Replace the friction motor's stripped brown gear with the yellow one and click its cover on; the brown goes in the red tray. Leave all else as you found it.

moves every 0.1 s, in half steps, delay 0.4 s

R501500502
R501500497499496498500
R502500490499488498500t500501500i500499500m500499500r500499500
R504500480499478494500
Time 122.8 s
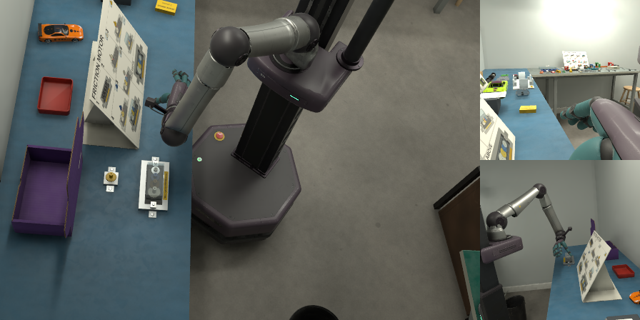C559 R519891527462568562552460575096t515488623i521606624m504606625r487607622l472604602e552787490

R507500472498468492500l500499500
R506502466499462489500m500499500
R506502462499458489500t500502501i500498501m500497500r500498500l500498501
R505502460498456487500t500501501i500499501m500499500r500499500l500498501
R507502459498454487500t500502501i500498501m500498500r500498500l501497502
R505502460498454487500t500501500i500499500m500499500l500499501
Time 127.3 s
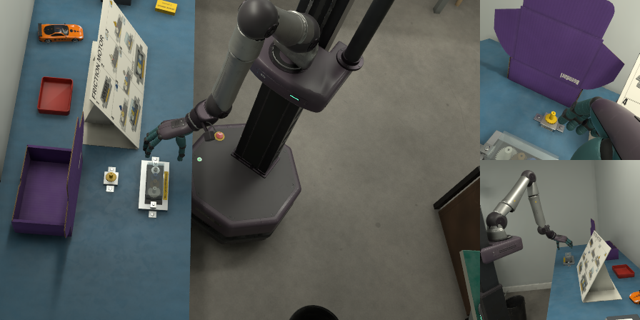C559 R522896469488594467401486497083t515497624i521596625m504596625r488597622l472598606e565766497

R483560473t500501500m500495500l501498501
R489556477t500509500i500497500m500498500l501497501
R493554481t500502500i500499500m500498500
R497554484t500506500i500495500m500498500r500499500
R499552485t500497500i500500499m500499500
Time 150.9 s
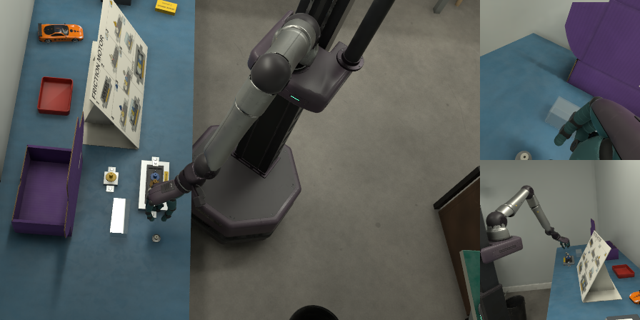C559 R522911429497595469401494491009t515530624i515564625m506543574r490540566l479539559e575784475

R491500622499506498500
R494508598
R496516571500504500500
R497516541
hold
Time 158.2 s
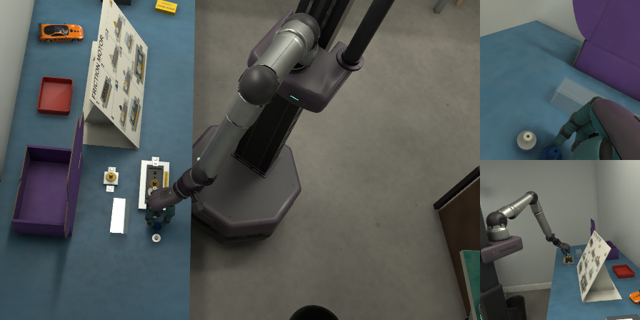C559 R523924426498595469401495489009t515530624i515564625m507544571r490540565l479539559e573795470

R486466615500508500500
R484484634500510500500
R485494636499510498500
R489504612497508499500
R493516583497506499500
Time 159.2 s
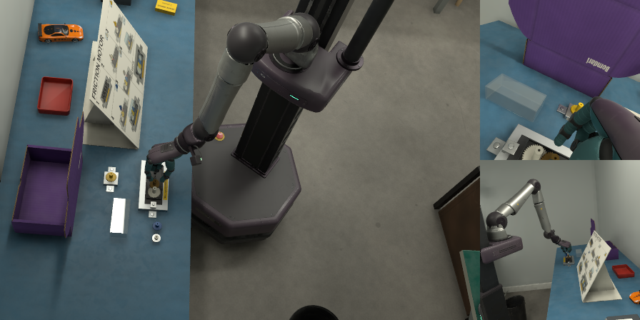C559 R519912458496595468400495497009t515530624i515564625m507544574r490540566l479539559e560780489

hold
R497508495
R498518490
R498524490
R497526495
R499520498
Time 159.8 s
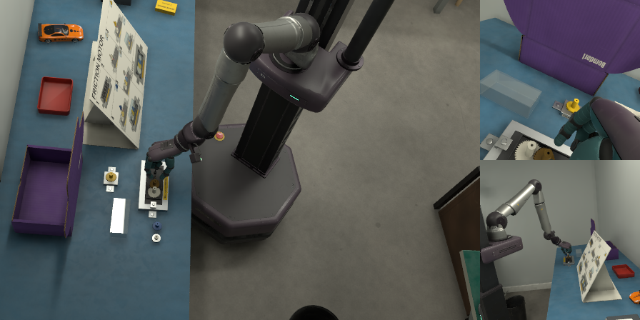C559 R519913459496595469400495497009t515530624i515564625m507544574r490540566l479539559e559780489

R501514502
hold
hold
hold
Rt500503501i500497501
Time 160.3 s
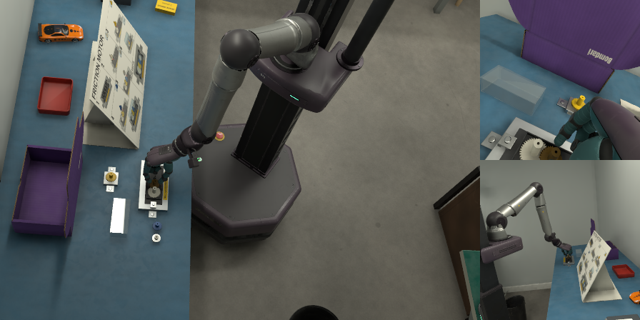C559 R518918458496595469400495497009t515530624i515564625m507544574r490540566l479539559e558785487

hold
Rt500504500i500496500
Rt500506500i501493500
hold
Rt500505500
Rt500504498i501495498
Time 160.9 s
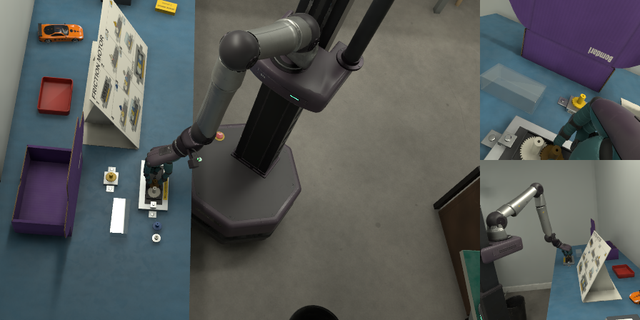C559 R518918458496595469400495497006t515532625i516562626m507544574r490540566l479539559e558785486

Rt500508497i501491496m500500498r500500498l500500498
Rt501510496i502489495m500500497r500500497l501500497
Ri501490496
Rt501511497i502490497m500500497r500500497l501501497
Rm500500497r500500497
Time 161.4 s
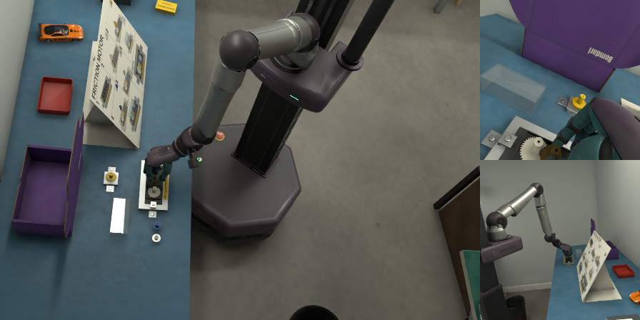C559 R518918458496595469400495497001t515535625i516558626m507544574r490540566l479539559e558785486

Rm500500497l500500498
Rm500500497r500500497l500500498
hold
R501484502i501489496m500500497r500501497l500501498
R501460502
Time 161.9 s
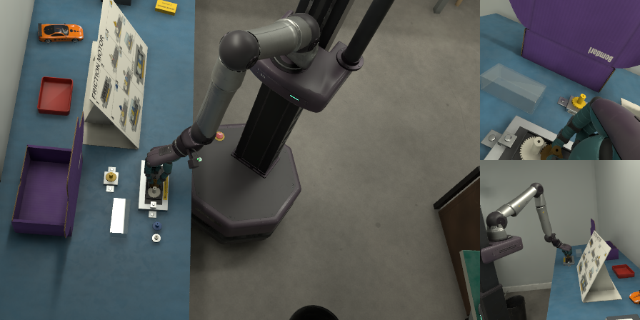C559 R518918458496595469400495497000t516536624i517557626m507544569r490540561l479540555e558785486

R500436500500498500500m500500497l500501498
R502418499502496499500m500500497r499501498
R505402491504488500500
R507384483506480499500
R511370477509472500500
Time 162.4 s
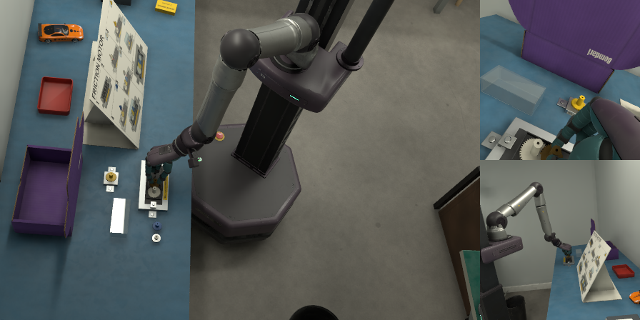C559 R518915458496595469400495497000t516536624i516557626m507544565r490541558l479540552e560781488

R514362473511468499500
R513360472513466498500
R513358472513466498500
R513358472513466498500
R515358471510466498500
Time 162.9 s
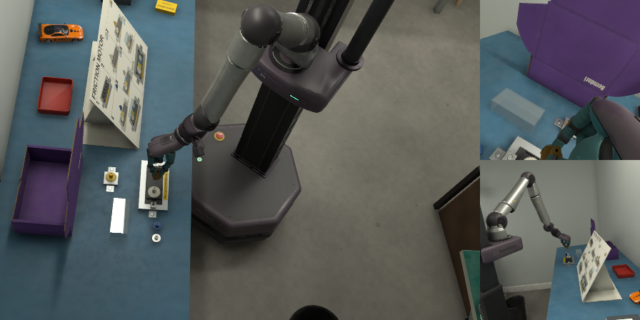C559 R519893455499596472401495485000t516536625i516557625m507544563r490542556l478541551e573761497

R515360471510466498500
R514364473510466498500
R511380477511470499500
R509402482508476498500
R506434488506484499500
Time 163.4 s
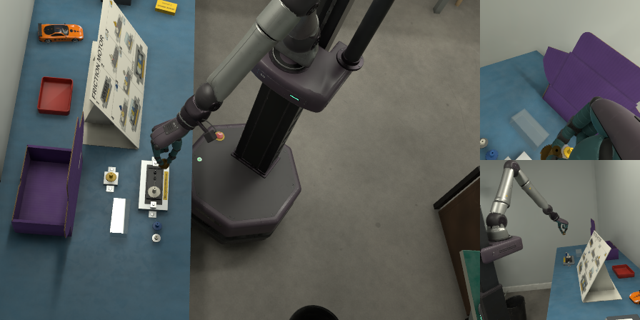C559 R522864449506598481408498462000t516536625i516557625m507544563r490542556l478541551e592747508

R503464496
hold
R501494502
hold
hold
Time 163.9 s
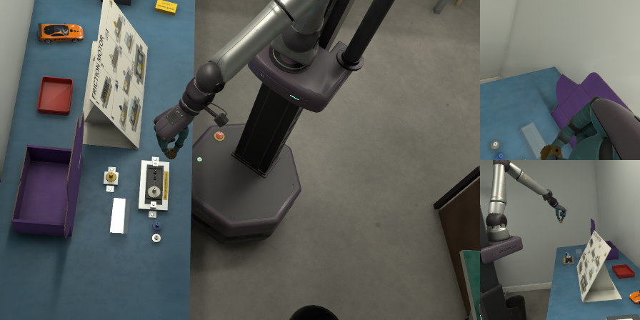C559 R524843444509599489416502446000t516536625i516557625m507544563r490542556l478541551e598743515

B500500499
B502498492
B506495480
B511491465
B514487452
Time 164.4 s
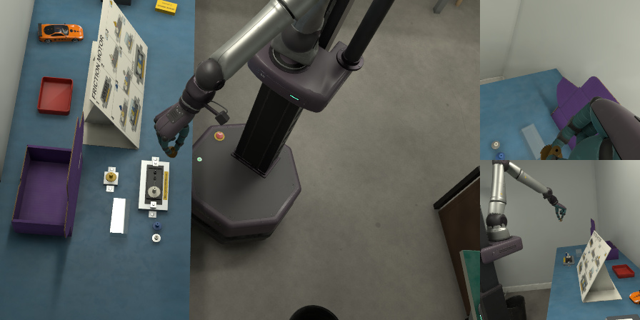C559 R524842444509599489416502445000t516536625i516557625m507544563r490542556l478541551e598743515

B517484441
B519482434
B520481429
B520481428
B519482429
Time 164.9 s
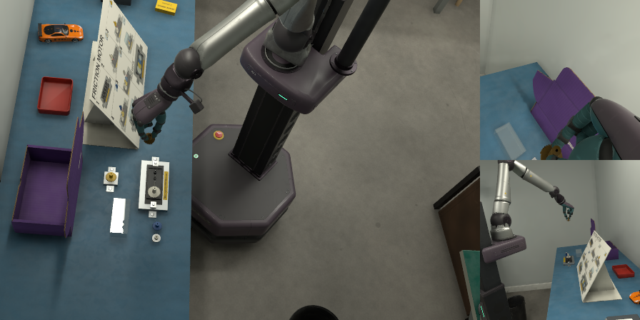C559 R501842457508599488409502458000t516536625i516557625m507544563r490542556l478541551e585743517

B518483434
B516485443
B513487454
B510491466
B506495480
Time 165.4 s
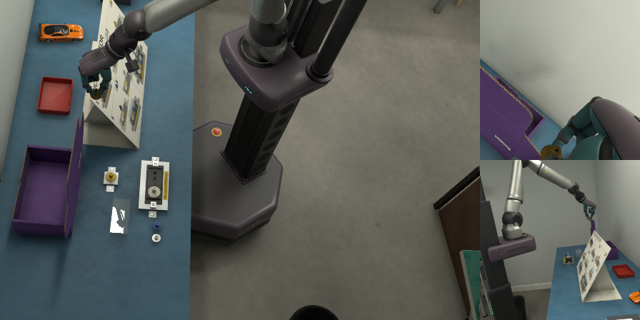C559 R465842490504599486401502483000t516536625i516557625m507544563r490542556l478541551e561743525

hold
hold
hold
R501500502
hold
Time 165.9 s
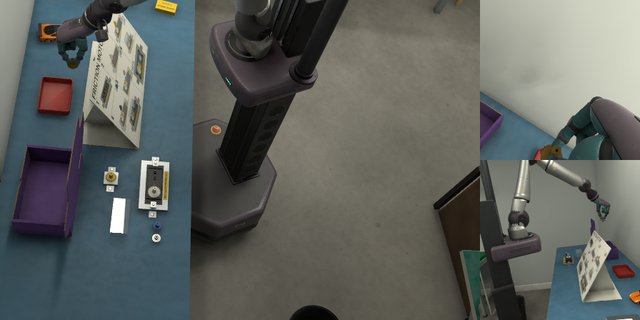C559 R453842507503599486400502494000t516536625i516557625m507544563r490542556l478541551e552743531

hold
hold
R503496507500492496500
R504496513499482489500
R502498523499472483500
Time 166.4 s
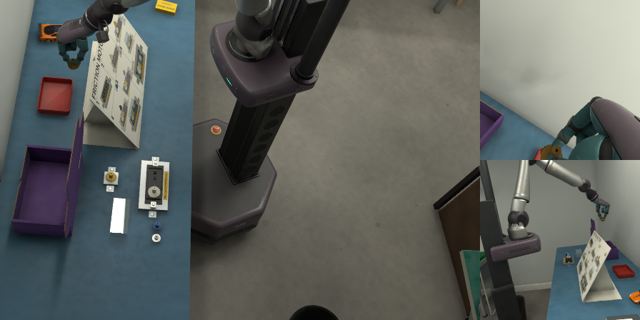C559 R453842506503599486400502494000t516536625i516557625m507544563r490542556l478541551e552743531

R499506531498464481500
R492522535496458482500
R484540536495456485500
R476558538493454486500
R470574539492452488500
R465588539491452491500
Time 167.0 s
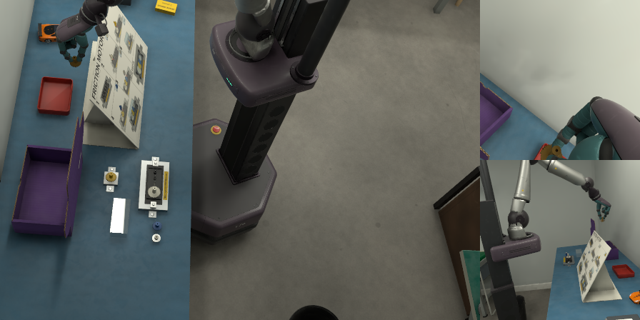C559 R454843510514598487403511478000t516536625i516557625m507544563r490542556l478541551e546744537

R463600538493452494500
R460610537492452497500
R459616535493452499500
R459622535493452499500
R460628532494452501500
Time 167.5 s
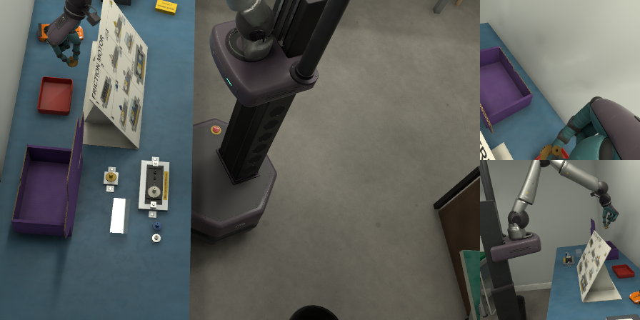C559 R448857517527596490417518447000t516536625i516557625m507544563r490542556l478541551e526755546

R464632531495452503500
R469634528496454506500e423630524
R474636524499454507500
R480634518500456509500
R487626515500460509500
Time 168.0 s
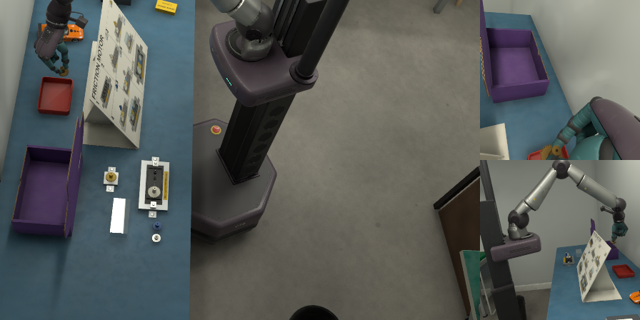C559 R439882524531595496441517421000t516536625i516557625m507544563r490542556l478541551e505777555

R492614511502468508500
R496596506501480506500
R501578502
R503554501501496502500
R503534501
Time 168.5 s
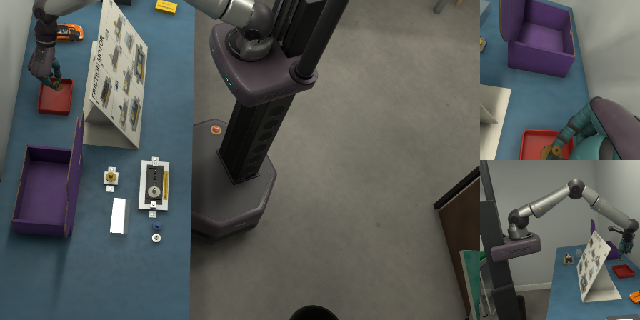C559 R434909529527596505468514406000t516536625i516557625m507544563r490542556l478541551e493803557

R502518499
hold
hold
hold
Rt500511496i502491497m500501500r500501499l500501500
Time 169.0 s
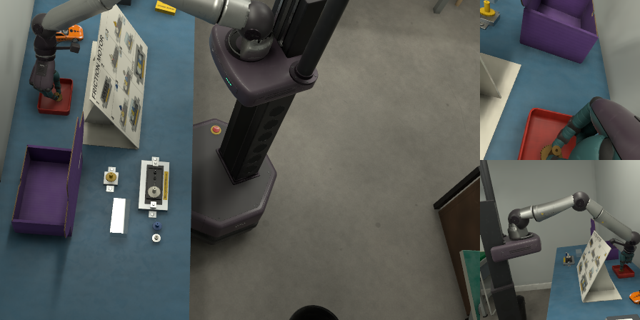C559 R433923530525597507474514404000t516536625i516557625m507544563r490542556l478541551e491813557

hold
Rt500506498i501495498r500501500
Rt500499500i499500500m500499500r500499500l500499500
Rt500497500i499502500
Rt500496500i499504500
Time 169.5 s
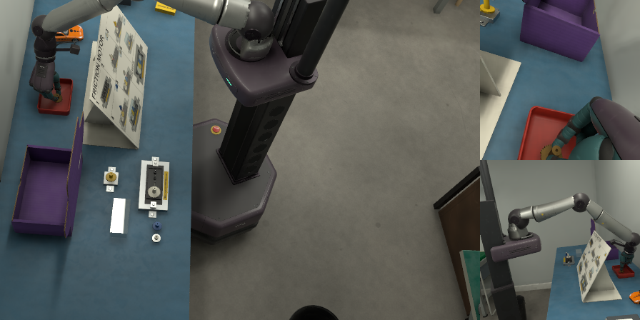C559 R433924529525597507474514404000t516536624i516557626m507545563r490542556l478542551e491813557

Rt500494500i500506500m500500502r500499502l501500501
R503498501t499496500i499505500m500497504r500499503l501498503
Rm499499507r500499507l501499505
Rm499500505
Rm500500504l500500502
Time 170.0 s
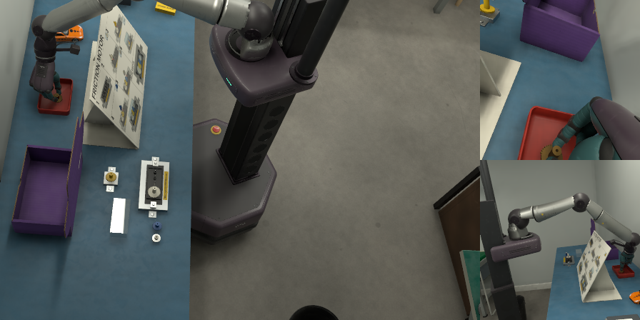C559 R433924529525597507474514404005t516532624i516560626m507544563r490541556l478541551e491813557

Rm500500502r500500502l500500502
Rm500500502r500500502
Rm500500502r500500502
R502484499m500500502r500500502l500500502
R502456499m500500502
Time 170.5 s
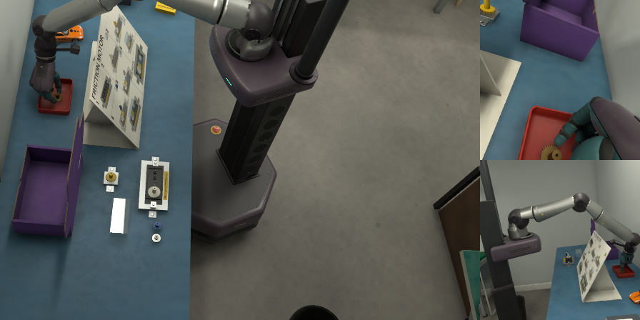C559 R433924530525597507474514404009t515529624i515565626m507542570r490540563l478539557e491813557

R502424495500504500500
R507398486497510499500m500501501l501500501
R511382472496520497500m500501501
R516372459496530497500e536386483
R519368451496536497500m500501501e545380474
R523368447496540495500
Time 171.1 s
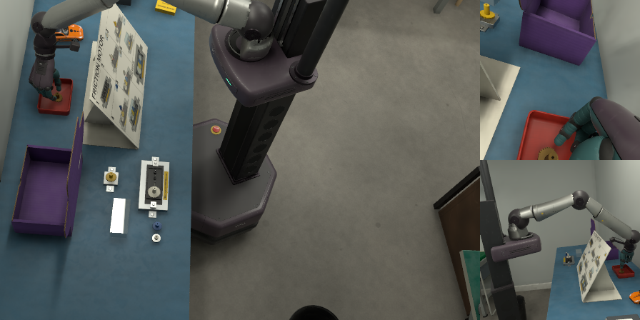C559 R433916529525597507473514405009t515529624i515565626m507542573r490540566l478539559e493805557

R528368447496540495500
R532370447495540498500
R537370447494538501500
R541372447494538501500
R547374445494538501500
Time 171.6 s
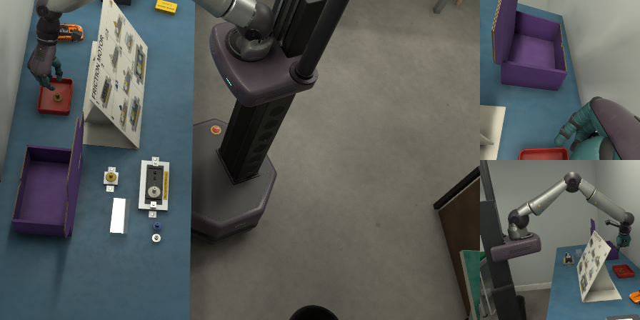C559 R436890520527596498452512413010t515529624i515565626m507544574r490540566l479539559e503780553

R555378443495538503500
R566386440494538505500
R577396434493538508500
R588414429493540508500
R601438423492542511500
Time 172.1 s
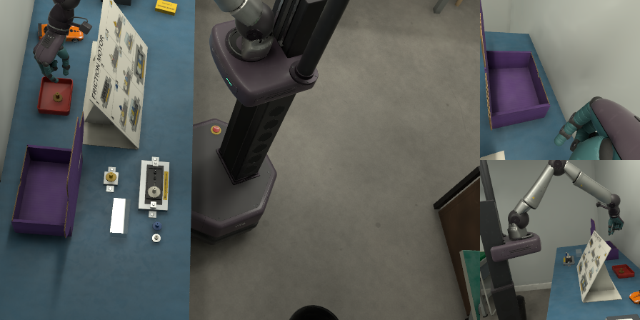C559 R444863508525596487430508429010t515529624i515565626m507544574r490540566l479539559e521758548

R607470418492542511500
R609506417494544510500
R604540420495544509500
R593570425494544507500
R581592433494544507500
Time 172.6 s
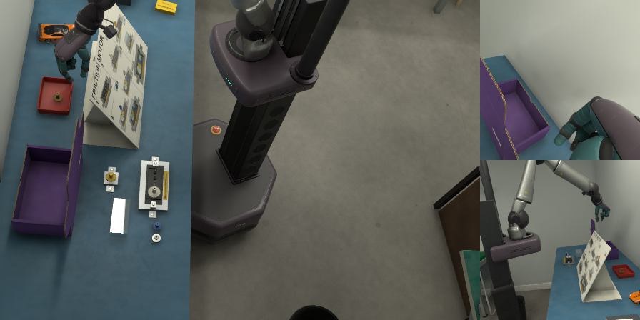C559 R461845493514596476412500452010t515529624i515565626m507544574r490540566l479539559e546743543

R566608442495544504500e447528439
R554620450497544504500e422546424
R542628458499544503500
R531634463498546501500
R522636467500546500500
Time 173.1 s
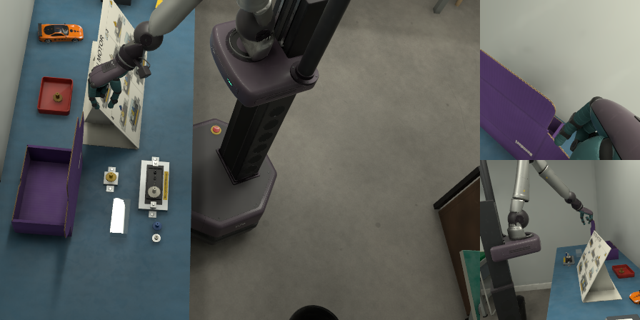C559 R479856476500595470402494482010t515529624i515565626m507544574r490540566l479539559e550743534

R514638473500548500500
R506638480500548500500
R501634484499546498500
R497626488499542498500
R497610493499534498500
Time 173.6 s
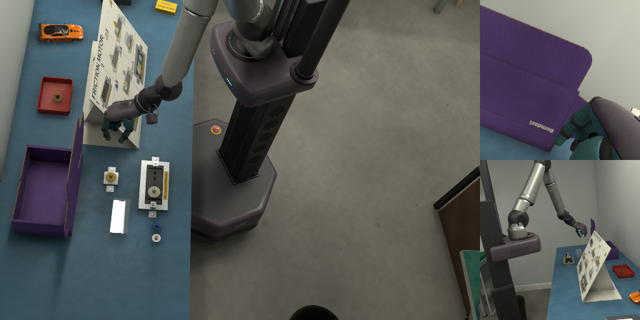C559 R486884467490595471401494514010t515529624i515565626m507544574r490540566l479539559e531760513

R496590497
R498564501
hold
hold
R501502502
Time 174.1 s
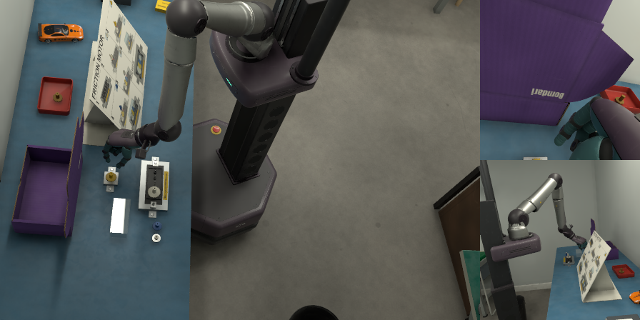C559 R485910464482595474410495543010t515529624i515565626m507544574r490540566l479539559e522782496

hold
hold
R500508496
R498516490
R498524490
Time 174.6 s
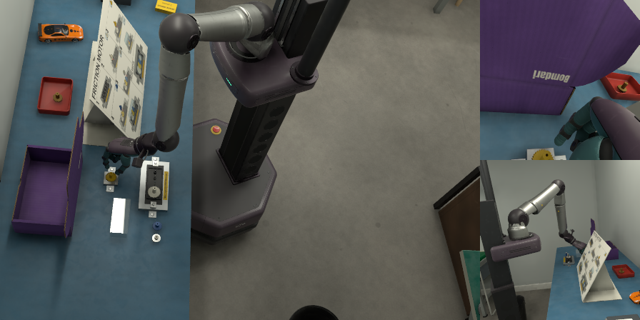C559 R485916464482595475411495545010t515529624i515565626m507544574r490540566l479539559e521786494

R497524495
R499520498
R501512502
R501506502
hold
hold
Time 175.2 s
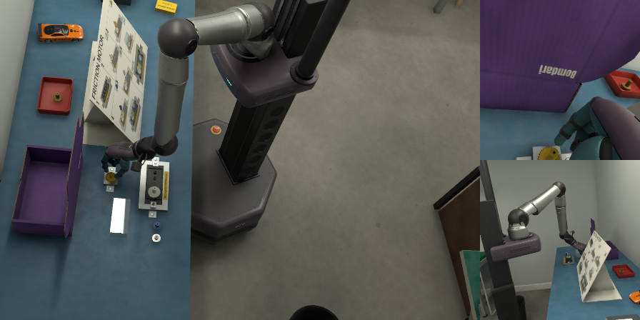C559 R485920462482595475411495545010t515529624i515565626m507544574r490540566l479539559e520790492

Rt500505500i501494500
hold
Ri501494500
Rt500504500i501494500
Rt500504500i501494500
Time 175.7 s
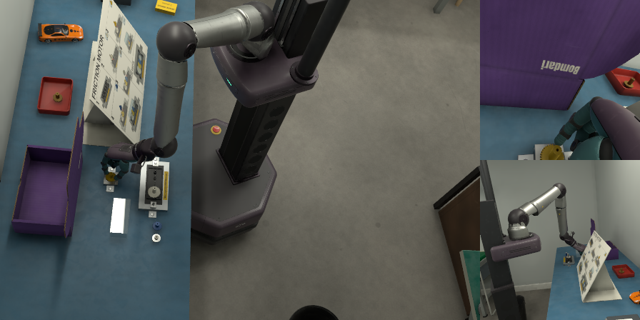C559 R485922462482595475411495545009t515530624i515564626m507544574r490540566l479539559e520791492

Rt500504500i500499499
Rt500503499i500495498
Rt501507497i501491496m500500498r500501498l500500498
Rt501509496i502487496m500500497r500500497
Ri502488496m500500497l501500497
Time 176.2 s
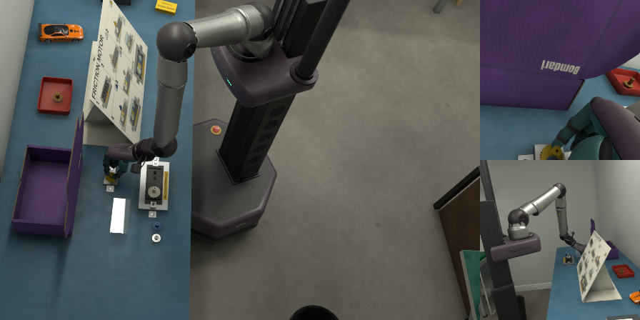C559 R484921462482595475411495545001t515535625i516558627m507544574r490540566l479539559e519791492

Rt501509497m500500497r500500497
Rm500500497r500500497l501501498
Rm500500497l500500498
Rm500500497r500500497l500500498
hold
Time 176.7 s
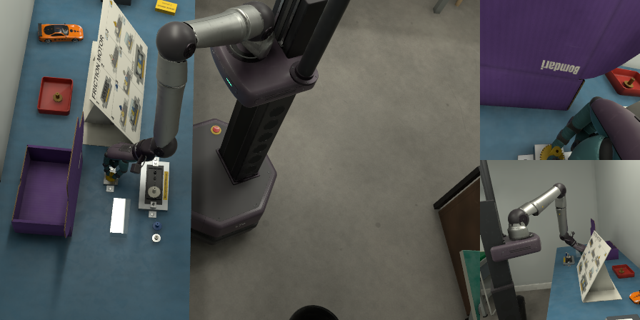C559 R484922462482595475411495545000t515535624i516556626m507544570r490540562l479540556e519791492

R504486503m500500497r500501497l500501498
R504464503
R504440503
R505426502m500500497r500501498l500501498
R516430501500494500500
R537446498499484498500
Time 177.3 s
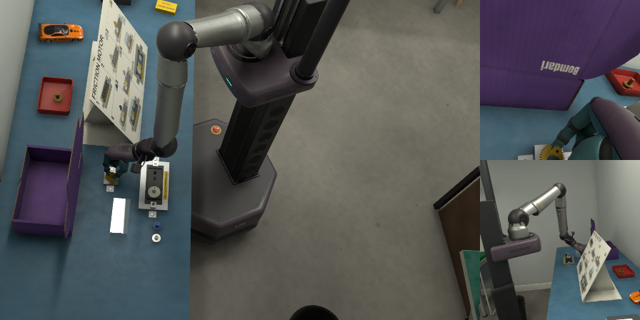C559 R485919462482595475411495545000t515535624i516556626m507544566r490541558l479541553e520790493

R562468495499472498500t501510497m500501499r499501499
R584484491498464496500
R599494490498458496500
R604496490498456496500
R602498491498456496500e512492497
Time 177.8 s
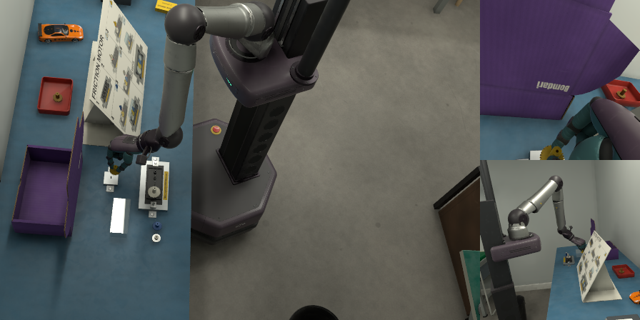C559 R490908461484595473408495538000t515535624i516556626m507544563r490542556l478542551e524778497

R599500488497456495500
R582508492500464496500
R557520495498476496500
R533528500
R513526500499494498500
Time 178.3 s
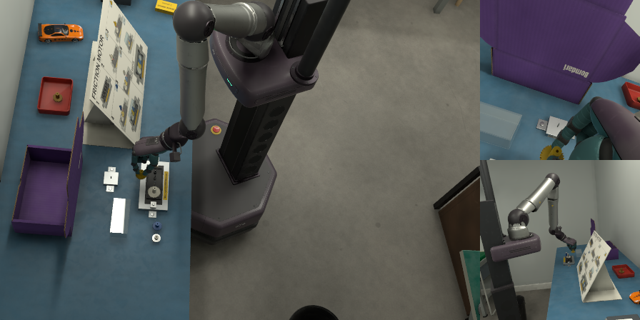C559 R511907458496595470400498508001t515535624i516556626m507545563r490542556l478542551e528775496

R505516502
hold
R502502504
hold
hold
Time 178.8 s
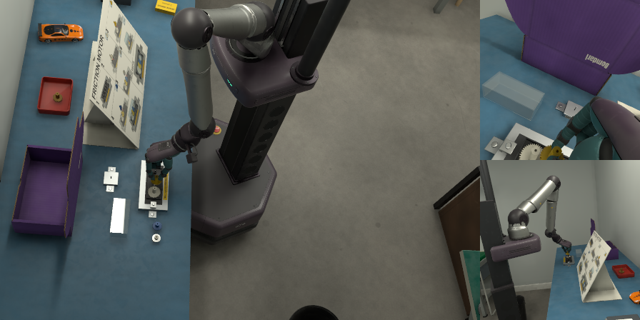C559 R518912457501595469400500497001t515535624i516556626m507545563r490542556l478542551e527779493

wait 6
R497498504
R495498504
hold
R499500503
hold
hold
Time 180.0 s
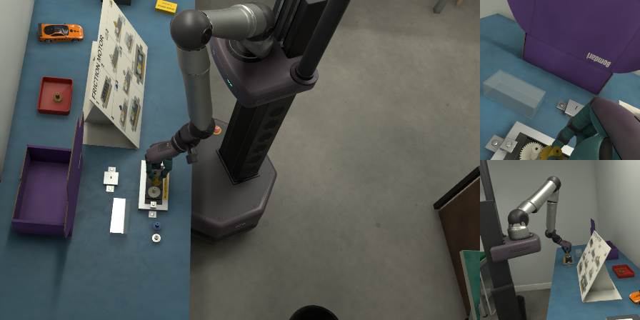C559 R518912458501595469400500497001t515535624i516556626m507545563r490542556l478542551e527780493

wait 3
R499500503
R499504503
R499510503
R499512503
R501514502
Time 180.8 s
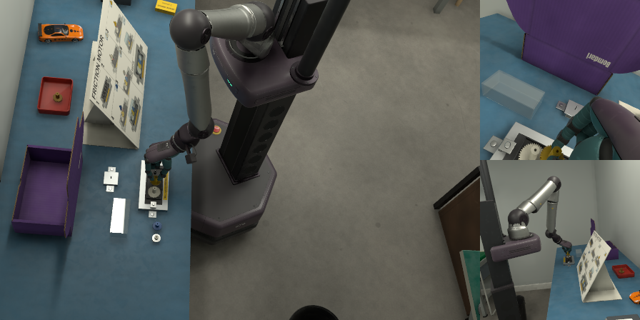C559 R518912458501595469400500497001t515535624i516556626m507545563r490542556l478542551e527780493

R502514504
R502514504
R501512502
R501512502
R501514502
